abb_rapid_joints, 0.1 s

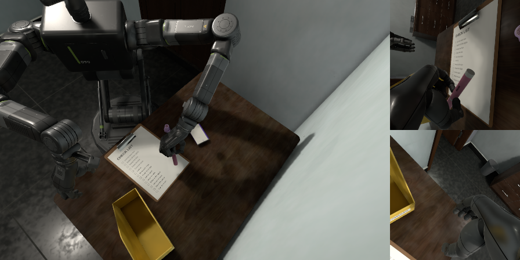R joints 111 6 -88 66 -106 96 -86, 616 1 159, -17 17 -97, 79 -56 -24, 66, tips 14 6 124, 21 87 125, 4 87 125, -13 87 121, -28 90 109. L joints -32 116 25 111 130 -24 -85, 514 294 69, 50 8 -86, -9 99 4, 4, tips 18 -32 106, 19 -58 108, 6 -44 64, -10 -42 58, -21 -41 52. Torso joints 165. Camera 850 285 903, -47 12 -88, 12 99 7
T_ROB_R: MoveAbsJ [110.5,6.3,-88.3,65.9,-106.0,95.8,-86.2], vmax, fine, tool0;
T_ROB_R: g_MoveTo 65.8;
T_ROB_R: Set_thumb [14.5,6.1,123.9];
T_ROB_R: Set_index [20.8,87.0,125.5];
T_ROB_R: Set_middle [4.0,86.9,124.8];
T_ROB_R: Set_ring [-12.7,87.4,121.4];
T_ROB_R: Set_little [-27.7,89.6,108.7];
T_ROB_L: MoveAbsJ [-32.0,115.6,24.5,111.2,130.0,-23.6,-85.0], vmax, fine, tool0;
T_ROB_L: g_MoveTo 4.2;
T_ROB_L: Set_thumb [17.6,-32.0,106.3];
T_ROB_L: Set_index [19.0,-58.0,108.2];
T_ROB_L: Set_middle [6.5,-44.5,64.4];
T_ROB_L: Set_ring [-10.2,-42.2,57.7];
T_ROB_L: Set_little [-21.5,-40.9,52.4];
Set_torso [164.5];

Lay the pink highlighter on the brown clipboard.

T_ROB_R: g_MoveTo 66.0;
T_ROB_R: Set_thumb [14.6,6.3,123.7];
T_ROB_R: Set_index [20.9,86.8,125.5];
T_ROB_R: Set_middle [4.0,86.7,124.8];
T_ROB_R: Set_ring [-12.7,87.4,121.1];
T_ROB_R: Set_little [-27.6,89.7,108.7];
T_ROB_L: MoveAbsJ [-38.9,119.0,30.0,113.3,131.2,-21.2,-87.3], vmax, fine, tool0;
T_ROB_L: g_MoveTo 0.1;
T_ROB_L: Set_thumb [17.6,-34.0,104.4];
T_ROB_L: Set_index [19.1,-53.0,105.2];
T_ROB_L: Set_middle [6.5,-44.4,63.4];
T_ROB_L: Set_ring [-10.5,-43.0,57.1];
T_ROB_L: Set_little [-21.5,-41.9,51.3];
